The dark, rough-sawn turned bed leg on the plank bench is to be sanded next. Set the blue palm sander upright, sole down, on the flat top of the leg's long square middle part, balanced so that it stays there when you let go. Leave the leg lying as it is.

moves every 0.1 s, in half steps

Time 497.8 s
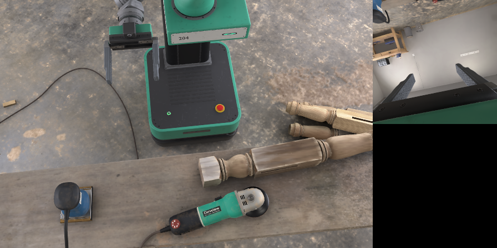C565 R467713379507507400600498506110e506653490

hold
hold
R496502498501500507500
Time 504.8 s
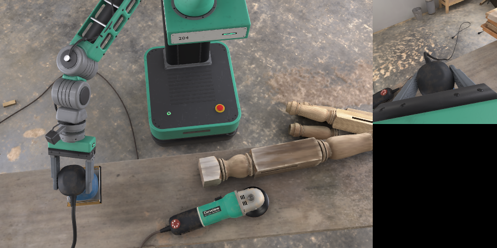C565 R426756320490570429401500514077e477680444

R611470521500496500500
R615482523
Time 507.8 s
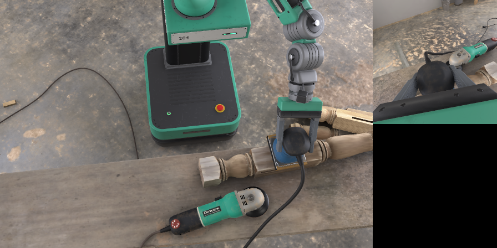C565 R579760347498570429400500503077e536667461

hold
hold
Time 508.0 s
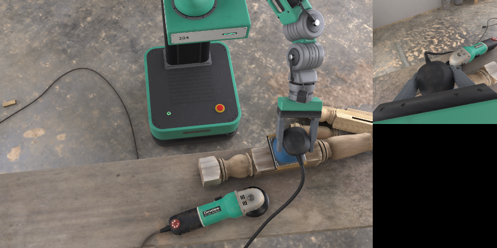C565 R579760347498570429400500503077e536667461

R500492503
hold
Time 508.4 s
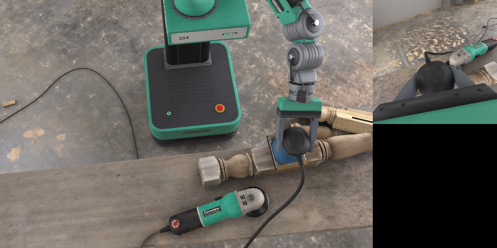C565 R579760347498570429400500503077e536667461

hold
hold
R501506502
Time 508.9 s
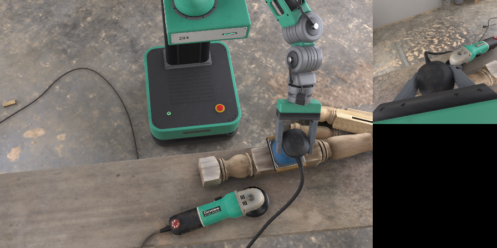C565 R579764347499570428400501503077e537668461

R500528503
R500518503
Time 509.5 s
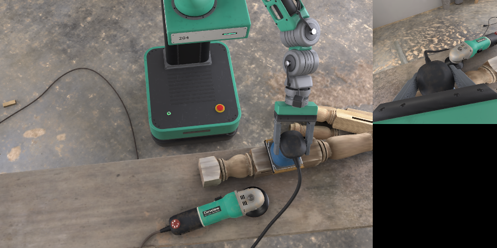C565 R579770349499569428400501502078e538670460

R501506527
R499504518
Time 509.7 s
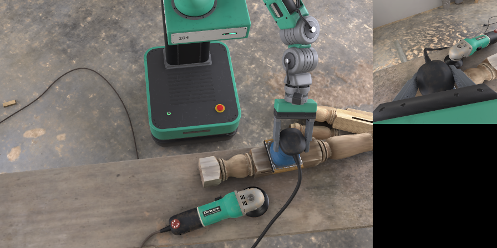C565 R579770351499569428400500502078e538670461

R499500508
R500500503
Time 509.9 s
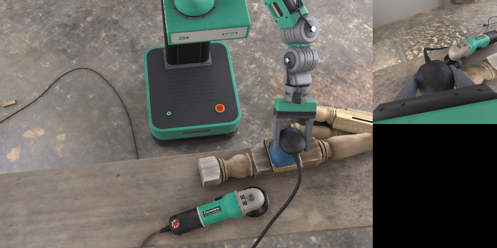C565 R579770351499570428400500502077e538670461

hold
hold
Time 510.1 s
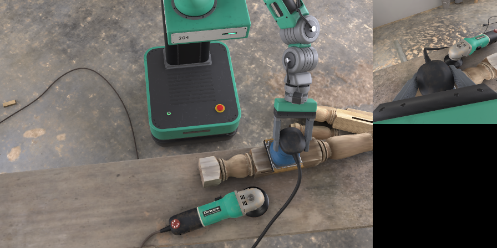C565 R579771351498570428400500502077e538670461

hold
R498504501501500502532
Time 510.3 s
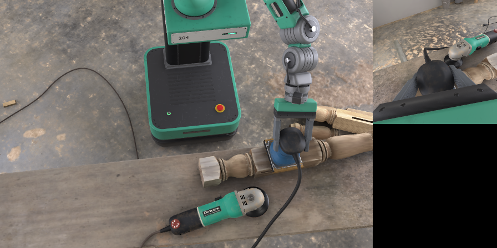C565 R579771351498570428400500503077e538670461

hold
hold
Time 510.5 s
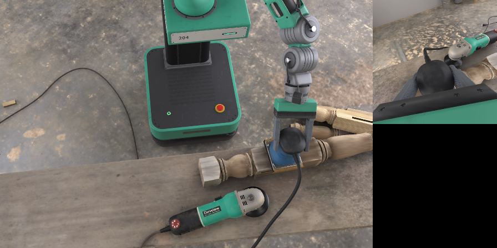C565 R579771351498570428400500503079e538670461

hold
R500500500500500500500
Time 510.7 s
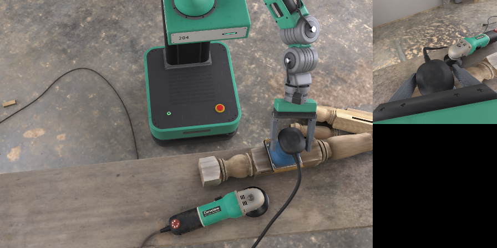C565 R579771352498570428400500502097e538670461

hold
hold
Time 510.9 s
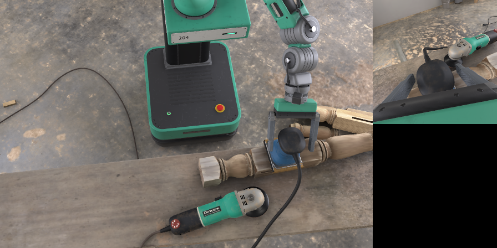C565 R579771352498570428400500503109e538670461

hold
R499494506
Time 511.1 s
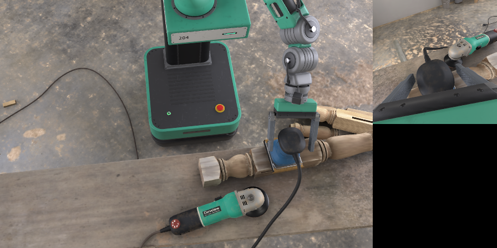C565 R579771352498570428400500503109e538670461

R500480516
R500460533
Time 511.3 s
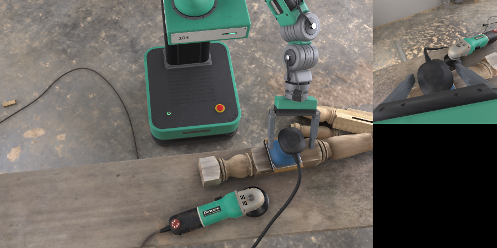C565 R579768354498570428400500503109e537669462

R502442547
R502430557
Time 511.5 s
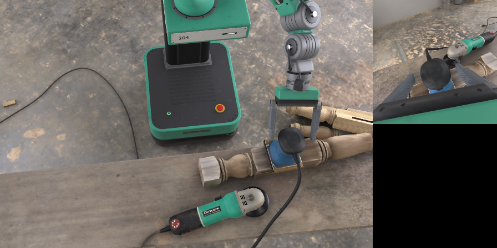C565 R580762359499570428400500502109e535666466

R500422564
R500420564
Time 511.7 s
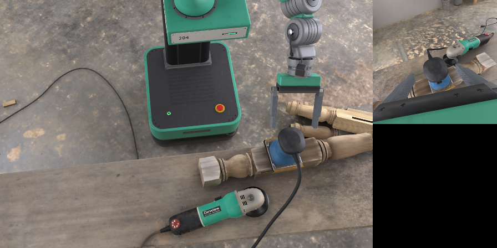C565 R580754365499569428400501502109e531662472

R500426558
R503438549
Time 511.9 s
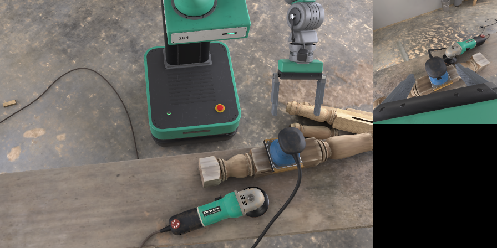C565 R580747371499569428400500502109e527658478

R501452540
R500466526
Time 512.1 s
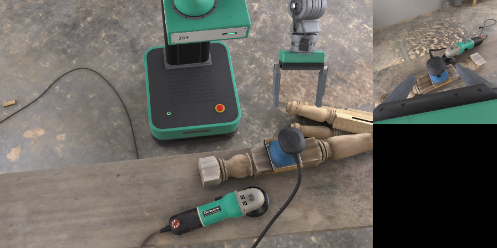C565 R580743374499569428400500502109e524657481

R500484513
hold
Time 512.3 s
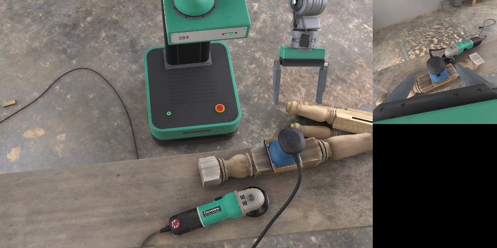C565 R580741376498570428400500502109e523656482

hold
hold
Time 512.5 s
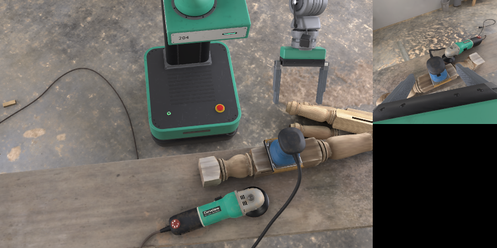C565 R580741376498570428400500503109e523656482

hold
hold
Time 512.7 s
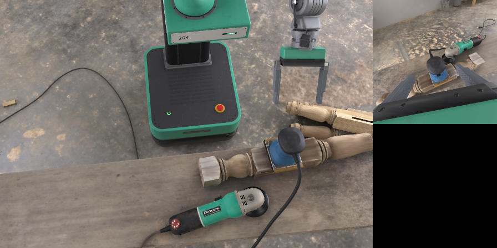C565 R580741376498570428400500503109e523656482

hold
hold
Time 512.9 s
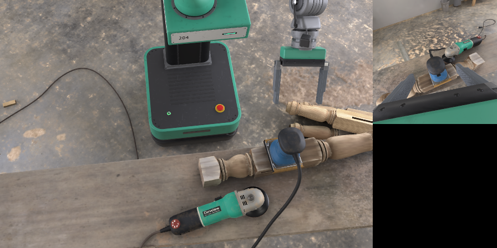C565 R580741376498570428400500503109e523656482

hold
hold
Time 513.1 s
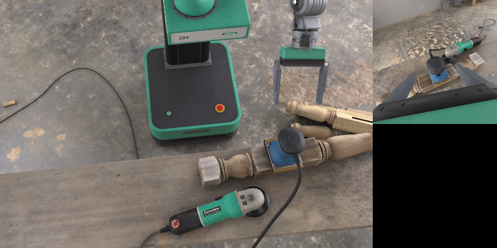C565 R580741376498570428400500503109e523656482

done
